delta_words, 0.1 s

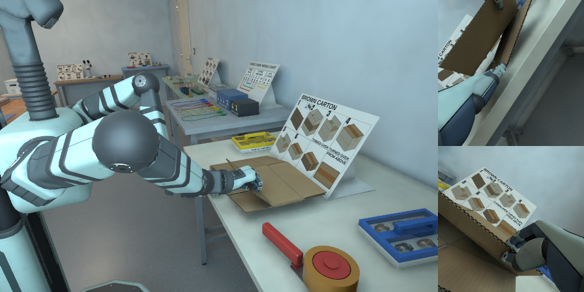R 79 410 679, 41 80 44, 79 -55 28, 0, tips 11 32 103, 18 42 104, 4 43 104, -12 43 103. L -59 534 793, 27 96 2, -96 27 -7, 25, tips 47 -87 62, 23 -120 81, 4 -130 85, -15 -121 82. Base. Camera 1282, -2 38 93, 100 5 0

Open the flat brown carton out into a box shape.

R left 4 up 35 away 13 tipleft 1t502526487i499490495m500493497r502494497 L left 4 down 8 near 1 tipleft 2 close 15t500500500i500503503m501513512r500504504 B500500500
